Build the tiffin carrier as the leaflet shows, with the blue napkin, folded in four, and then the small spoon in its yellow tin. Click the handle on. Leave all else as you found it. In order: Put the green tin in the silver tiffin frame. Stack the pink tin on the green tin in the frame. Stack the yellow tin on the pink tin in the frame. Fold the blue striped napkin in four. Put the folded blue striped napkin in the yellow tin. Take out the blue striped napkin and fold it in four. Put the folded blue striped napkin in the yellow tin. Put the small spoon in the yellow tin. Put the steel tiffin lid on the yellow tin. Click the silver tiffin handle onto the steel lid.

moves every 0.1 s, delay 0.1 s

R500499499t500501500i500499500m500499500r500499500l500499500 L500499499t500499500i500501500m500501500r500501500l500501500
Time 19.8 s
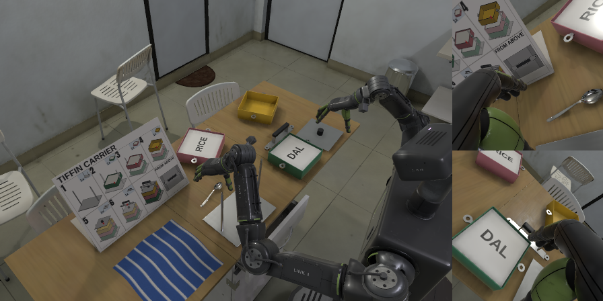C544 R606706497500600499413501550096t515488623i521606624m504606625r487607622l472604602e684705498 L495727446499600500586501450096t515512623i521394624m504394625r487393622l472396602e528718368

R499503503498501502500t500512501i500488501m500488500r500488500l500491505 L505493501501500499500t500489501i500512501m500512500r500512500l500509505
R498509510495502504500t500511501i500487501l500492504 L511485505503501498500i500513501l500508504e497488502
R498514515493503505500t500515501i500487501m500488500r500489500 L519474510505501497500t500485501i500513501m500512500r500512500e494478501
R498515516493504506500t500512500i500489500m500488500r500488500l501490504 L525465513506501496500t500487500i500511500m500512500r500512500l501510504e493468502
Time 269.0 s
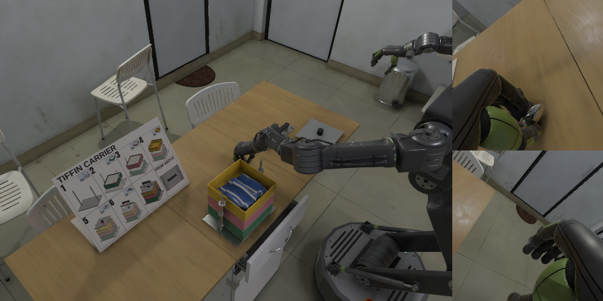C544 R680699590486598515431479569055t515512624i521581626m504582625r487582621l472584610e779661551 L525761504501600500585500448001t516465623i521449625m504449624r487450621l472450609e564676425

L500499499t500488496m500503499
L500494499
L500488499
L500480499
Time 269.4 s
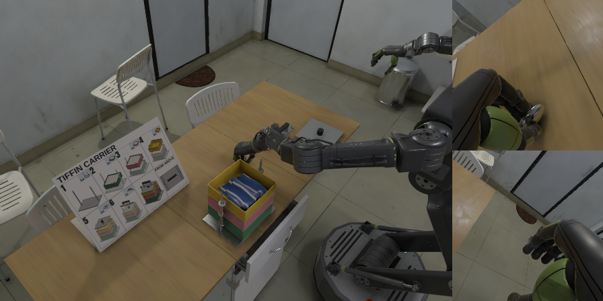C544 R680699591486598515431480569055t515512624i521581626m504582625r487582621l472584610e779661551 L525759503501600500585499448001t516465624i520449625m504450624r487450621l472451609e564675424

L501473499
L501463498
L500455497e498476488
L500449496
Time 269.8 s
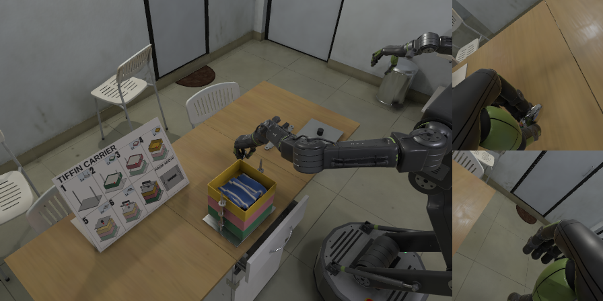C544 R680699590486598515431479569055t515512624i521581626m504582625r487582621l472584610e779661550 L525746503500600500586500448001t516465624i520449625m504450624r487450621l472451609e563668420

L500446495
L500445495500501499500
L500444493
L500448485500502500500e503479480
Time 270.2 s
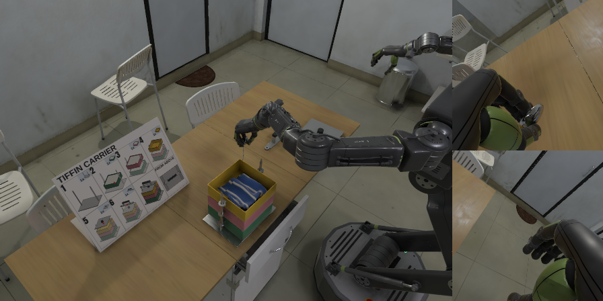C544 R680699590486598515431479569055t515512624i521581626m504582625r487582621l472584610e779660550 L524724501501600500585500448001t516465624i520449625m504450624r487450621l472451609e563659413

L501455474500503500500e505482471
L500468460499504500500
L500479450500505500500
L500486445500505499500i500508497
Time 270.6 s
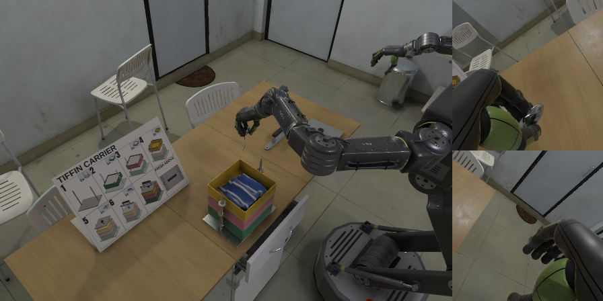C544 R680699591486598515431479569055t515512624i521581626m504582625r487582621l472584610e779661550 L525707488500600500583500444001t516465624i520449625m504450624r487450621l472451609e567655397

L500488445500505499500
L500488446500506500500
L500488446500506500500
L501489447500505500500
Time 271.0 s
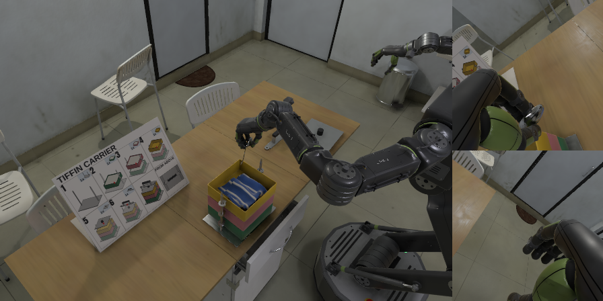C544 R680699590486598515431479569055t515512624i521581626m504582625r487582621l472584610e779661551 L525702465500600500578500437001t516466624i521450625m504450624r487450621l472451609e575659377

L501492450499505500500
L501501462499504500500
L500508476
L500507489500501499500
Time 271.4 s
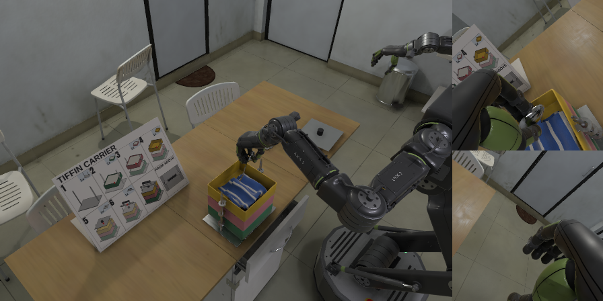C544 R680699590486598515431479569055t515512624i521581626m504582625r487582621l472584610e779661551 L525701446500600500574500432001t516466624i521450625m504450624r487450621l472451609e584663366

L500502497
hold
hold
hold
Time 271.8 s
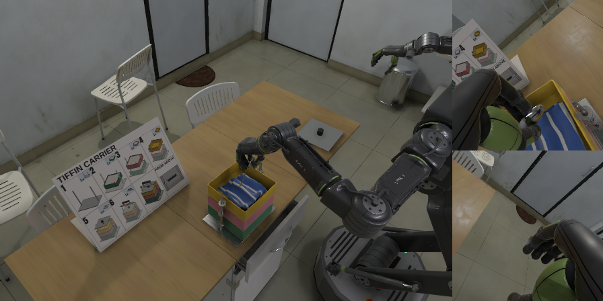C544 R680699590486598515431479569055t515512624i521581626m504582625r487582621l472584610e779661551 L525702445501600500573500432001t516466624i521450625m504450624r487450621l472451609e584663365

hold
L499511501t499488496m500503499
L498523502
L497532503
L497535503
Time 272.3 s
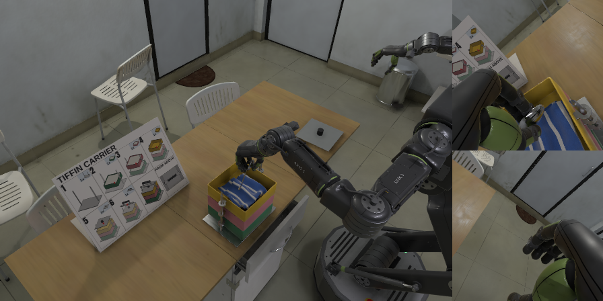C544 R680699590486598515431479569055t515512624i521581626m504582625r487582621l472584610e779661551 L524709445501600500573499432001t515466624i521450625m504450624r487450621l472451609e584663366

L498532503500500501500
L499527502
L500521501
L500516500
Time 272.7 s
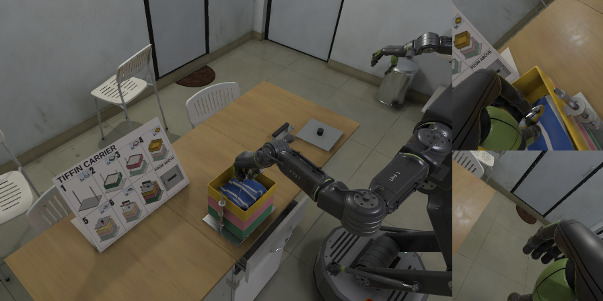C544 R680699590486598515431479569055t515512624i521581626m504582625r487582621l472584610e779661551 L523722446500600500573500432001t515466624i521450625m504450624r487450621l472451609e583664367

L500509500
Lt501486496r501501500
hold
hold
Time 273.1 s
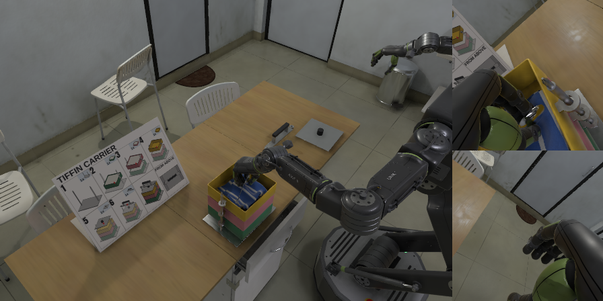C544 R680699590486598515431479569055t515512624i521581626m504582625r487582621l472584610e779661551 L523726446500600500573500432001t515466624i521450625m504450624r488450622l472451609e582664368

Li499506498r500501499
Lt500493497i500499499m500497500r499495500l499494501
Lt500503499i500489500m500487501r499490501l499485501
Lt499508500i500484500m500489500r499487500l499481501
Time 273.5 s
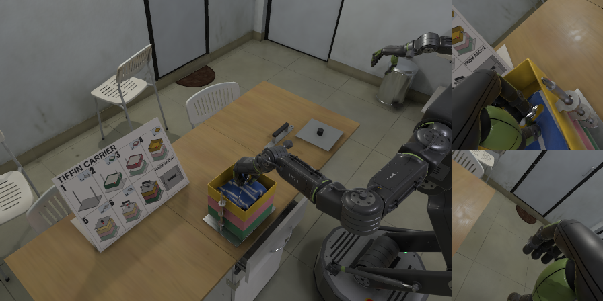C544 R680699590486598515431479569055t515512624i521581626m504582625r487582621l472584610e779661551 L523726446500600500573500432002t516465624i521448625m504448625r487447622l471448610e582664368

Lt499510501i500484500m500489500r501491499l501487500
Lt500507501i500491500m500492500r501492499l501495499
Ll501497499
hold
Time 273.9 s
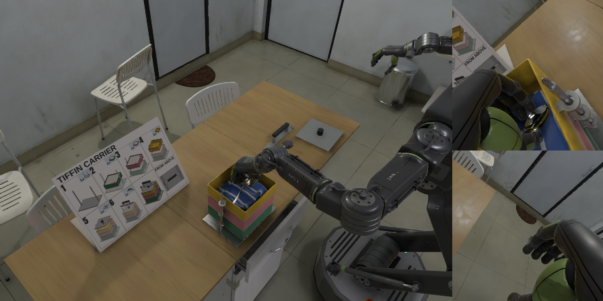C544 R680699590486598515431479569055t515512624i521581626m504582625r487582621l472584610e779661551 L523726446500600500573500432026t515474624i521432625m504434625r488434621l472433610e582664368

L501498500t500507500i500494500m500492500r500492500l501491499
L501493500
L500488500
L500484500l500498500
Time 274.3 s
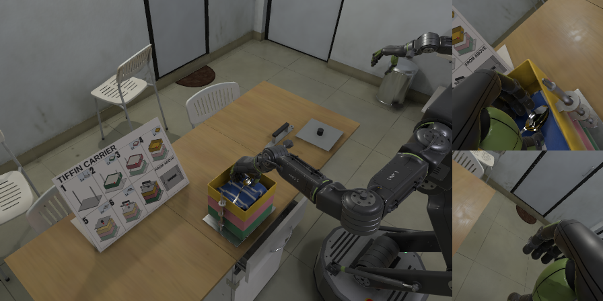C544 R680699590486598515431479569055t515512624i521581626m504582625r487582621l472584610e779661551 L523724446500600500573500432038t515480624i521427625m504426625r488427621l473424609e583664367

L500480500
L500471500
L500462500
L501457500
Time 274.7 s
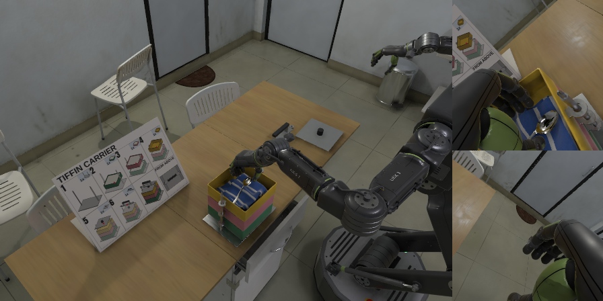C544 R680699590486598515431479569055t515512624i521581626m504582625r487582621l472584610e779661551 L523714446500600500573500432040t515481624i521426625m504425625r488426621l473423609e583663367

L501459500
L500468500
L500478500
L500489500
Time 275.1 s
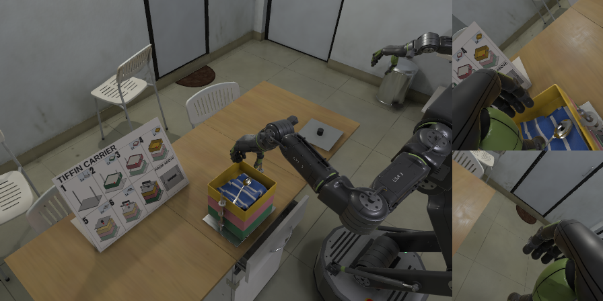C544 R680699590486598515431479569055t515512624i521581626m504582625r487582621l472584610e779661551 L523699446500600500573500432040t515481624i521426625m504425625r488426621l473423609e582662367

hold
hold
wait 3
L501500501
hold
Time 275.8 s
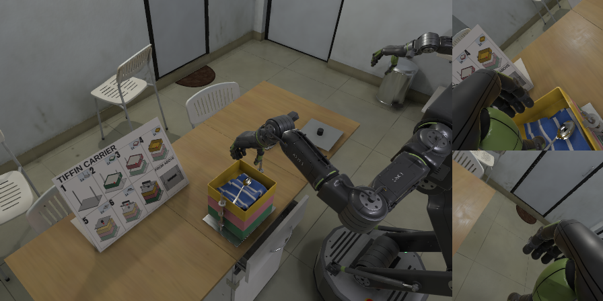C544 R680699590486598515431479569055t515512624i521581626m504582625r487582621l472584610e779661551 L523698446500600500573500432040t515481624i521426625m504425625r488426621l473423609e582662367

hold
hold
L508501508
L517503518
L525506528500499500500
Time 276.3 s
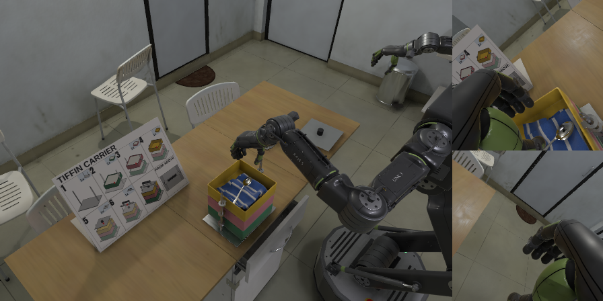C544 R680699590486598515431479569055t515512624i521581626m504582625r487582621l472584610e779661551 L525698449500600500573500432040t515481624i521426625m504425625r488426621l473423609e582662368

L531509534
L534513537
L534516538500499500500
L534517538
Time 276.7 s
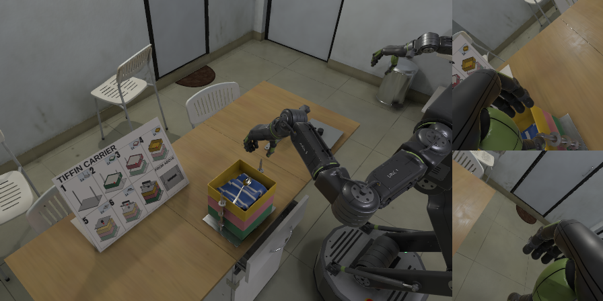C544 R680699590486598515431479569055t515512624i521581626m504582625r487582621l472584610e778661551 L538703463500600500574500433040t515481624i521426625m504425625r488426621l473423609e577661375

L534517537
L534517537500499500500e483497532
L534516537e483495537
L534516537500499500500e483499540
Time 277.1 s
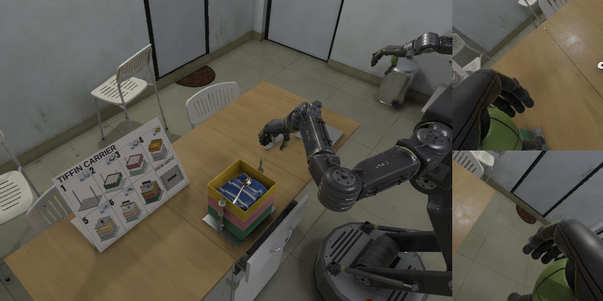C544 R680699590486598515431479569055t515512624i521581626m504582625r487582621l472584610e778661551 L552711480500600500575500434040t515481624i521426625m504425625r488426621l473423609e569660388

L534517537e485502546
Re500498500 L535516538
L534517537500499500500
L534516536
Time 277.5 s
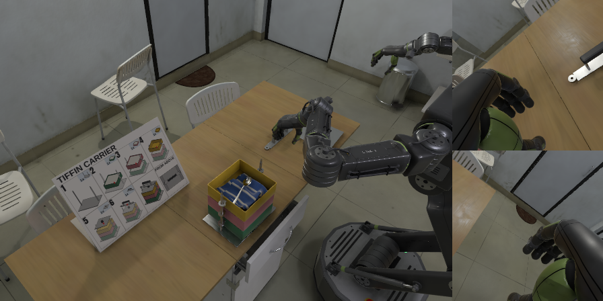C544 R680699590486598515431479569055t515512624i521581626m504582625r487582621l472584610e778661551 L567718496500600499575500434040t515481624i521426625m504425625r488426621l473423609e564660409

L534518536500499500500
L534516536
L534516536501499500500
L534516536
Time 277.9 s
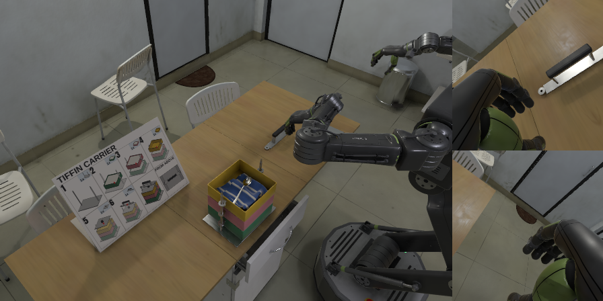C544 R680699591486598515431480569055t515512624i521581626m504582625r487582621l472584610e778661551 L582726512500600499576500436040t515481624i521426625m504425625r488426621l473423609e564666432

L534516536500499500500e514513552
L534516536e518511551
L533516536e522512549
L533517536501499500500e525513546
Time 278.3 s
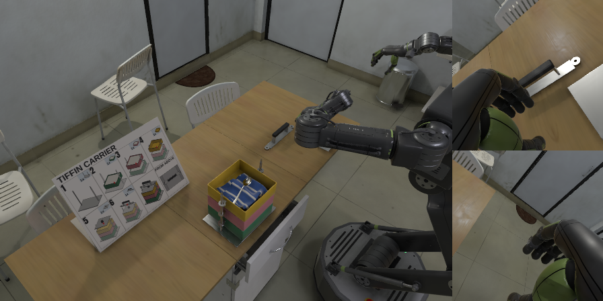C544 R680699591486598515431479569055t515512624i521581626m504582625r487582621l472584610e779661551 L596733529500600499577499437040t515481624i521426625m504425625r488426621l473423609e571671454

L533516536
L533515535
L531514532501499500500
L524511525
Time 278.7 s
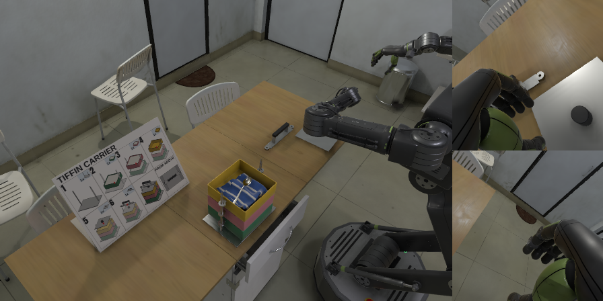C544 R680699591486598515431479569055t515512624i521581626m504582625r487582621l472584610e778661551 L610741545500600499578499437040t515481624i521426625m504425625r488426621l473423609e584678471

L516507517e519505518
L508503508
hold
hold
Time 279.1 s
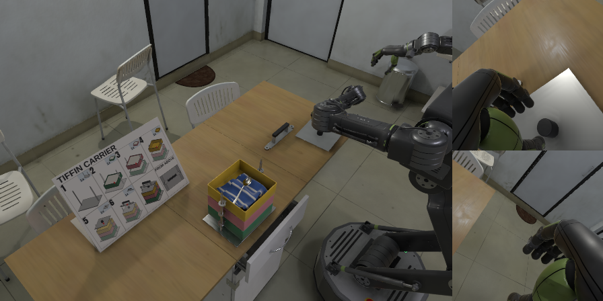C544 R680699591486598515431479569055t515512624i521581626m504582625r487582621l472584610e778661551 L616744551500600500579500438040t515481624i521426625m504425625r488426621l473423609e589679476

hold
L500499499
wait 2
L500499498
hold
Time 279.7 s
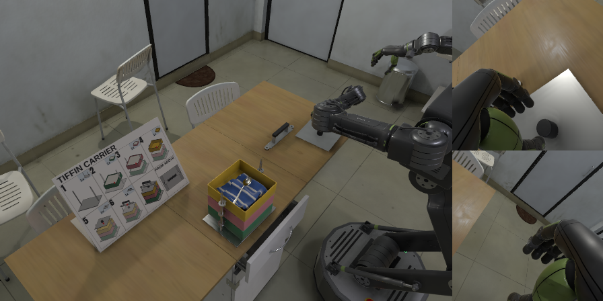C544 R680699591486598515431479569055t515512624i521581626m504582625r487582621l472584610e778661551 L616744551500600500578500438040t515481624i521426625m504425625r488426621l473423609e589679476

hold
hold
L499508498
L498518498
L499524498
